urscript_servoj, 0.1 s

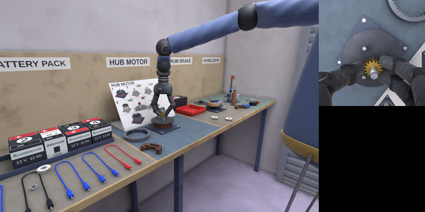R joints 98 -3 -113 73 -69 14 116, 818 208 98, 2 2 -100, 61 79 3, 23, tips 0 -24 176, 15 22 178, -15 21 178. Torso joints 715. Base. Camera -87 535 386, 92 -31 -25, -33 -95 -2
servoj([1.7179, -0.0557, -1.9658, 1.2787, -1.1964, 0.2361, 2.0166])
rq_move(217)
set_thumb([0.000, -0.024, 0.176])
set_index([0.015, 0.022, 0.178])
set_middle([-0.015, 0.021, 0.178])
set_torso([0.715])
set_base([0.000, 0.000, 0.0000])

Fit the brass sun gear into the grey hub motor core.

servoj([1.7021, -0.0614, -1.9885, 1.2744, -1.1689, 0.2258, 2.0215])
rq_move(241)
set_thumb([0.000, -0.014, 0.173])
set_index([0.015, 0.014, 0.176])
set_middle([-0.015, 0.014, 0.176])
set_base([0.000, 0.000, 0.0001])
